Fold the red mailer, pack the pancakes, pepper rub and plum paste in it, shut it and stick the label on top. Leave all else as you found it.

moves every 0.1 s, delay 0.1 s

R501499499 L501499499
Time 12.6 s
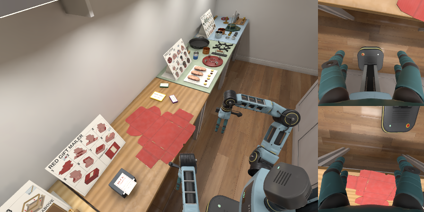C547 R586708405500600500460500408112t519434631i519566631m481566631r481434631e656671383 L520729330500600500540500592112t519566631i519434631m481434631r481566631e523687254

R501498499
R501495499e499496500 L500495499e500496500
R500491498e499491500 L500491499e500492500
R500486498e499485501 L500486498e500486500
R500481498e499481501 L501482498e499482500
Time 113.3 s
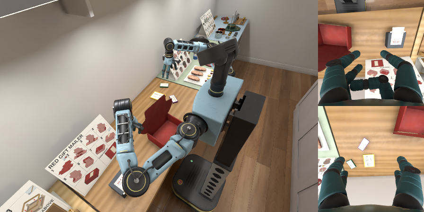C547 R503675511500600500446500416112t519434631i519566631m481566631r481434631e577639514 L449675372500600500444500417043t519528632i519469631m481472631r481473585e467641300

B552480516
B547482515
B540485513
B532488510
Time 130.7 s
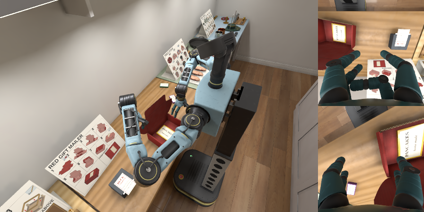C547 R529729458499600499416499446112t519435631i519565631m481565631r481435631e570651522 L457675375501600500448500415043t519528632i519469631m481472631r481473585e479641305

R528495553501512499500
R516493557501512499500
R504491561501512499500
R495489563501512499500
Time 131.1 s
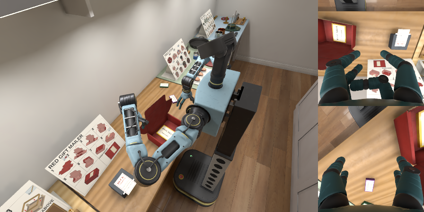C547 R538727476499600499409499459112t519435631i519565631m481565631r481435631e595647524 L457675375501600500448500415043t519528632i519469631m481472631r481473585e479641305

R489488565501512499500
R488488565501512500500
R487488566501512500500
R488488565501513500500
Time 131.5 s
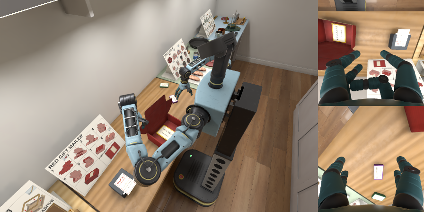C547 R535723499500600499404500472112t519435631i519565631m481565631r481435631e605645522 L457675375501600500448500415043t519528632i519469631m481472631r481473585e479641305

R487488565501513500500
R487488564501512500500
R487488564501512500500
R487488564501512500500
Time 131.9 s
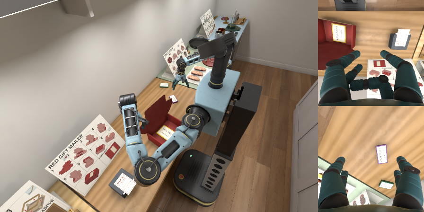C547 R530719521500600499401500487112t519435631i519565631m481565631r481435631e604644523 L457675376500600500448500415043t519528632i519469631m481472631r481473585e479641305

R487488564501512500500e481494504
R488488565501512500500e476493504 Le501497500
R488488565501512501500
R488489561502511501500
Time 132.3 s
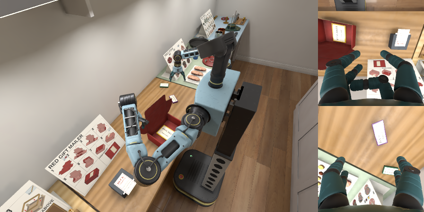C547 R526715544500600498400500501112t519435631i519565631m481565631r481435631e596643524 L457675376500600500448500415043t519528632i519469631m481472631r481473585e479640305

R492492542502508501500
R496495521
hold
hold
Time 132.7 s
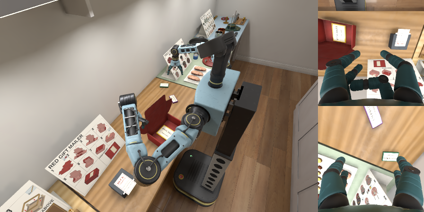C547 R523713558499600499400500510112t519435631i519565631m481565631r481435631e591642525 L457675376500600500448500415043t519528632i519469631m481472631r481473585e479640305

hold
R500500499 B501500500
B507500500
B519500500
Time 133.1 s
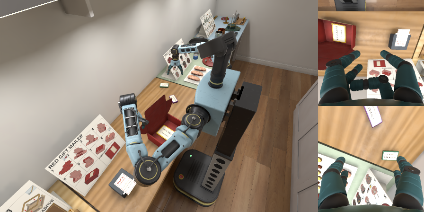C547 R523712558499600500400499510112t519435631i519565631m481565631r481435631e590642525 L457675376500600500448500415043t519528632i519469631m481472631r481473585e478640305

B532499499
B542499499
B546499499
B544499499
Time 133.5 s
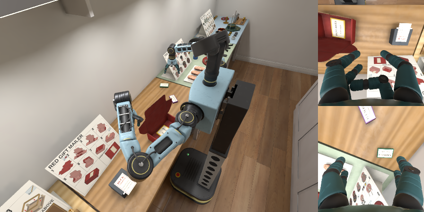C547 R511712565499600500401499510112t519435631i519565631m481565631r481435631e577642533 L446675383500600500448500415043t519528632i519469631m481472631r481473585e464640314

B537499499
B525499500
B511500500
R505497497500500500500
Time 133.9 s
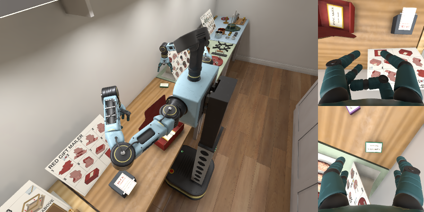C547 R499713573500600500401500510112t519435631i519565631m481565631r481435631e568642539 L433675391501600500448500415043t519528632i519469631m481472631r481473585e456640320

hold
hold
hold
hold
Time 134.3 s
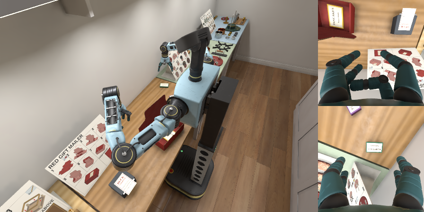C547 R501712572500600500401500510112t519435631i519565631m481565631r481435631e568642539 L435675390500600500448500415043t519528632i519469631m481472631r481473585e455640320

hold
hold
R502498498
hold
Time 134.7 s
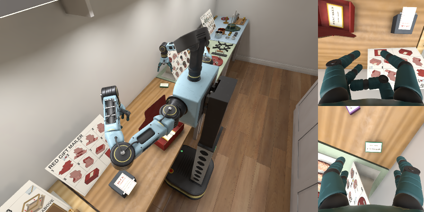C547 R500713573500600500401500510112t519435631i519565631m481565631r481435631e568642539 L434675391500600500448500415043t519528632i519469631m481472631r481473585e455640320

hold
hold
R500520499t500506500i500495500m500495500r500506500
R501539499t500512500i500489500m500489500r500512500
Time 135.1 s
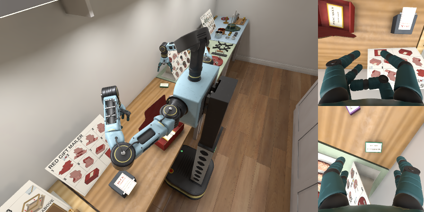C547 R500713573500600500401500510112t519435631i519565631m481565632r481435631e567643539 L434675391500600500448500415043t519528632i519469631m481472631r481473585e455640320

R501555499i500489500r500512500
R500559499t500511499i500490499m500490499r500511499
R500560499t500504499i500492499m500492499r500504499
R500556499t500504500i500497500m500497500r500505500
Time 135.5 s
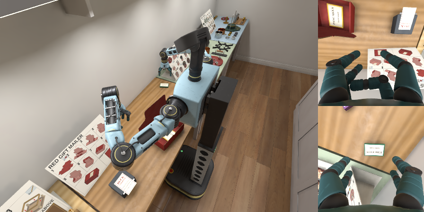C547 R500731573500600499401501510088t519449631i519553631m481553631r481448631e562649539 L434675391500600500448500415043t519528632i519469631m481472631r481473585e455640320

R500539499t500501500r500501500e485514497
Rt500506501i500494501m500495501r500508501
Rt500501500i500498500m500497500r500502500
Rt500505500i500493500m500493500r500508500
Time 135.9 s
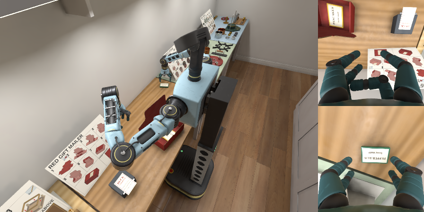C547 R500744573500600499401500510080t519453631i519549632m481549632r481453631e558653538 L434675391500600500448500415043t519528632i519469631m481472631r481473585e455640320

Rt500499500i500500499m500500499r500498500
R501500499500499500500r500498500
R500500499500492500500
R499500498500484500500i500502500
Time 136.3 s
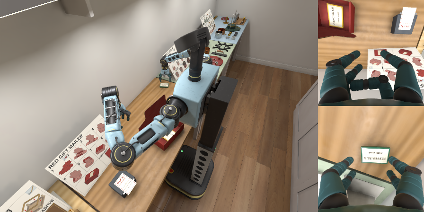C547 R500744573500600500400500510078t519453631i519547631m481547631r481453631e558653538 L434675391500600500448500415043t519528632i519469631m481472631r481473585e455640320

R499500498500479500500t500499500i500501500
R499501498500477500500
R499501499500477500500
R499501499500476500500
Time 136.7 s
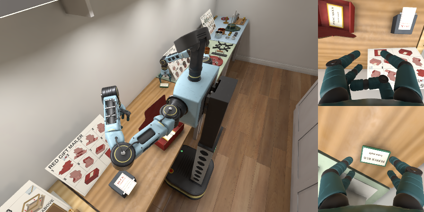C547 R499744572500600500401500485080t519452631i519548631m481548631r481452631e558654538 L434675391500600500448500415043t519528632i519469631m481472631r481473585e455640320

R499500499500477500500
R499500499500477500500
R499500499500477500500
R499501498500476500500e497499499
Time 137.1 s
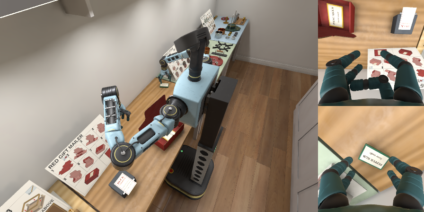C547 R498745572500600499409500458080t519452631i519548631m481548631r481452631e557654538 L434675391500600500448500415043t519528632i519469631m481472631r481473585e455640320

R499501498500477501500
R498501498501477501500
R498501499501477500500
R499500499500476500500
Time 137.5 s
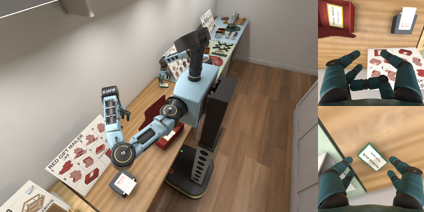C547 R498745572500600500425500434080t519452631i519548631m481548631r481452631e557654538 L434675391500600500448500415043t519528632i519469631m481472631r481473585e455640320

R499500499500477500500
R499500498500477500500
R499501498500477500500
R499501499500477500500
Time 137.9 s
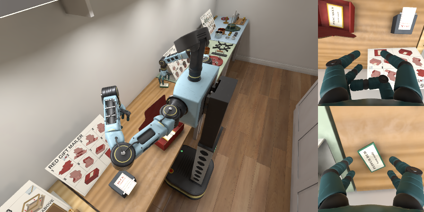C547 R497746572500600500447500415080t519452631i519548631m481548631r481452631e556655538 L434675391500600500448500415043t519528632i519469631m481472631r481473585e455640320

R499501499500477500500
R499501499500477500500e495499499
R499503498500479500500
R499507499500482501500
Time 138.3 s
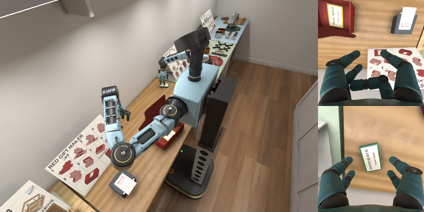C547 R496746571500600500473500404080t519452631i519548631m481548631r481452631e555655538 L434675391500600500448500415043t519528632i519469631m481472631r481473585e455640320

R499515499500489501500
R500523499
R501529499501499500500
R501529499
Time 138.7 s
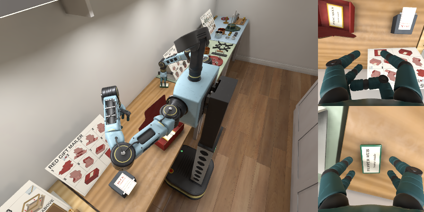C547 R496752571500600499485499401080t519452631i519548631m481548631r481452631e552659536 L434675391500600500448500415043t519528632i519469631m481472631r481473585e455640320

R501520499
hold
hold
hold
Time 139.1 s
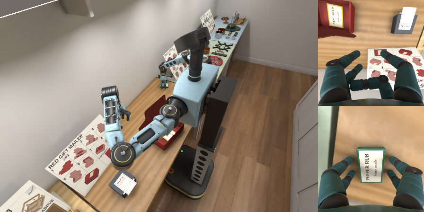C547 R496759571500600500485500401080t519452631i519548631m481548631r481452631e550662535 L434675391500600500448500415043t519528632i519469631m481472631r481473585e455640320

R501499500500500500500t500505500i500494500m500493500r500506500
Rt500511500i500488500m500487500r500512500
Rt500511500i500488500
Rt500511500i500488500m500488500r500512500
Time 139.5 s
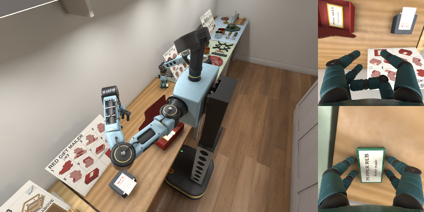C547 R496759571500600500485500401063t519461631i519539631m481539631r481461631e549662535 L434675391500600500448500415043t519528632i519469631m481472631r481473585e455640320

Rt500512500i500488500m500488500r500512500
Rt500502500i500498500m500498500r500502500
Rt500508498i500487498m500487498r500513498
Rt500518495i500470491m500469491r500530491
Rt500529490i500456481m500456481r500544481
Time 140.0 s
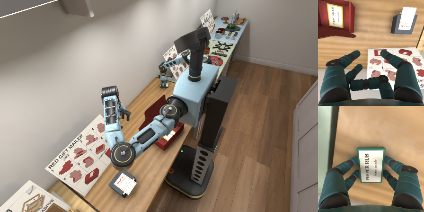C547 R496759571500600500485500401052t519466631i519534631m481534631r481466631e549662535 L434675391500600500448500415043t519528632i519469631m481472631r481473585e455640320

Ri500457482
R501498499r500542482
R501491499
R500481498
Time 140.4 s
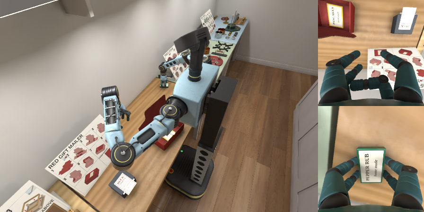C547 R496759571500600500485500401049t519468630i519533631m481533631r481468631e550662535 L434675391500600500448500415043t519528632i519469631m481472631r481473585e455640320

R499468494
R498460488500501500500e517476508
R493458473500503500500e518475507
R489460459499504500500e513478506
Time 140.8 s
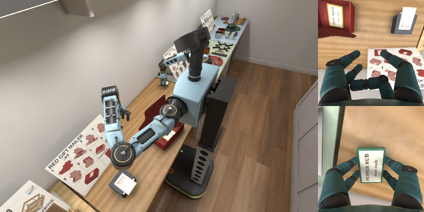C547 R495748569500600501485500401049t519468630i519533631m481533631r481468631e556654538 L434675391500600500448500415043t519528632i519469631m481472631r481473585e455640320

R486463449499505500500e509481504
R486465446499506500500
R485465444499506500500
R486466444499506499500
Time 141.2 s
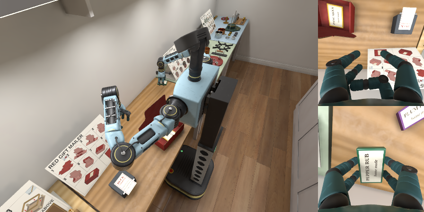C547 R490735552499600501478501402049t519468630i519533631m481533631r481468631e560648539 L434675391501600500448500415043t519528632i519469631m481472631r481473585e455640320

R485465444499505499500
R485466444499505499500
R485465444499505500500
R485466445499506500500e481488499
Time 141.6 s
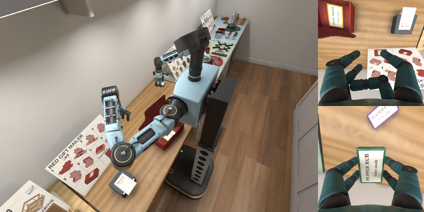C547 R485723533500600501472501404049t519468630i519533631m481533631r481468631e557645539 L434675391500600500448500415043t519528632i519469631m481472631r481473585e455640320

R485465445499506500500e478488497
R485466445499506500500e473486495
R485466444499506500500
R485466444499505500500
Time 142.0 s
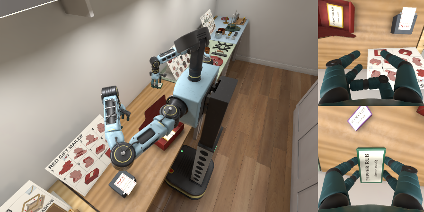C547 R479712515499600501465500406049t519468630i519533631m481533631r481468631e549640538 L434675391500600500448500415043t519528632i519469631m481472631r481473585e455640320

R486465444499505499500
R486465444499505499500
R486465445499506500500
R485466445499506500500e463481481
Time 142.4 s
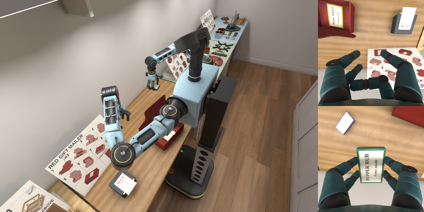C547 R474700495500600500459500409049t519468630i519533631m481533631r481468631e537636534 L434675390500600500448500415043t519528632i519469631m481472631r481473585e455640320

R485466445499506500500
R486466445499505500500
R486466446500505500500
R486465446500505500500
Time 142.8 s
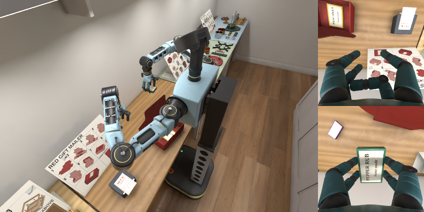C547 R468688476500600500453500412049t519468630i519533631m481533631r481468631e524629525 L434675390500600500448500415043t519528632i519469631m481472631r481473585e455640320

R486466446499506500500
R487468449499506501500e471482464
R492478464
R497488482
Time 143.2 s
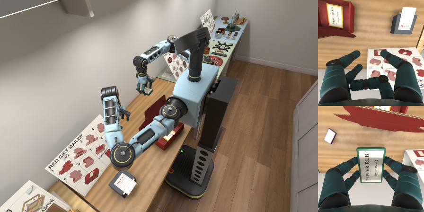C547 R462676458500600500447501415049t519468630i519533631m481533631r481468631e513623513 L434675390500600500448500415043t519528632i519469631m481472631r481473585e455640320

hold
hold
hold
hold
